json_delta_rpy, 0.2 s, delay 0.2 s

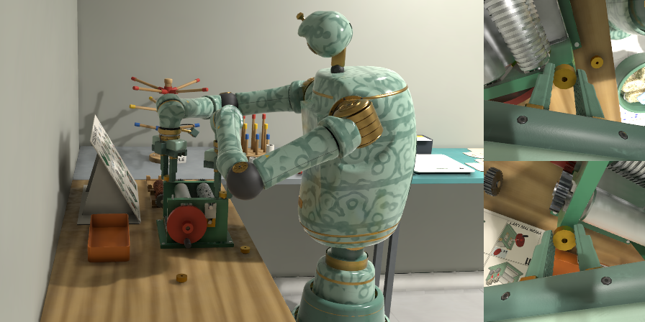R 539 -134 158, 0 0 -100, -66 75 0, 25. L 379 23 157, 0 0 -100, -90 44 0, 25. Base. Camera 503 1817 708, -9 -97 -25, -100 8 5

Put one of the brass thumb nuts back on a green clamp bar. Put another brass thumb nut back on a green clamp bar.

{"right": {"position": {"x": 0.3, "y": 0.4, "z": 0.0}, "rotation": {"roll": -0.2, "pitch": 0.1, "yaw": 11.5}, "grip": 0.33}, "left": {"position": {"x": 0.0, "y": -0.1, "z": -1.0}, "rotation": {"roll": -0.1, "pitch": 0.0, "yaw": 11.8}, "grip": 0.33}}
